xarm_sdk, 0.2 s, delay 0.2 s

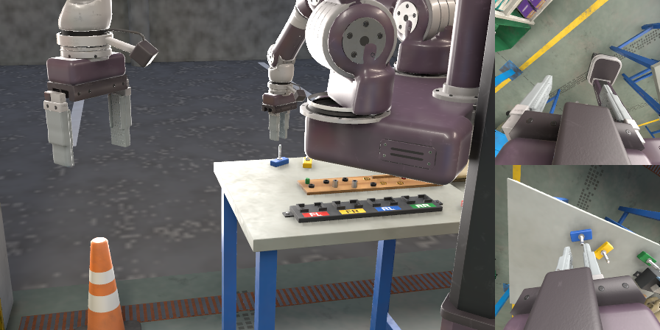R 522 -450 93, 1 0 -100, -22 -98 -1, 24. L 323 432 321, 0 0 -100, 0 -100 0, 94. Base. Camera -262 970 562, 50 -80 -33, -85 -53 1
right.set_servo_cartesian([521.8, -449.6, 92.8, -179.7, -0.3, -12.7])
right.set_gripper_position(218)
left.set_servo_cartesian([322.5, 431.9, 320.5, -180.0, 0.1, 0.0])
left.set_gripper_position(850)
base.move(0.0, 0.0, 0.0)

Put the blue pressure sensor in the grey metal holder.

right.set_servo_cartesian([521.7, -451.6, 89.2, -179.7, -0.3, -12.7])
left.set_servo_cartesian([323.3, 432.0, 320.2, -180.0, 0.0, 0.0])
